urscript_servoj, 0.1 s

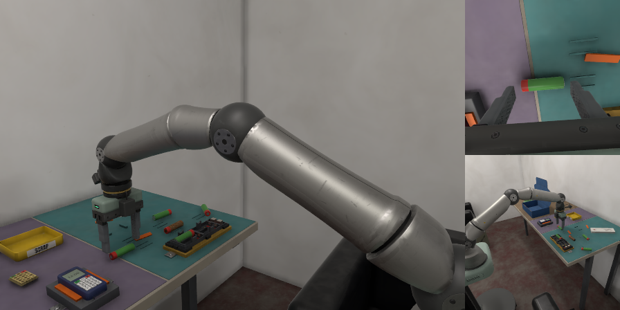R joints -9 55 -13 55 11 72 -1, 722 33 39, 0 0 -100, -3 -100 0, 76. Torso joints 405. Base. Camera 60 512 436, 55 -80 -23, -82 -57 0
servoj([-0.1489, 0.9572, -0.2213, 0.9544, 0.1894, 1.2490, -0.0141])
rq_move(79)
set_torso([0.405])
set_base([0.000, 0.000, 0.0000])

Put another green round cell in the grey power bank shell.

servoj([-0.1488, 0.9644, -0.2197, 0.9627, 0.1902, 1.2338, -0.0150])
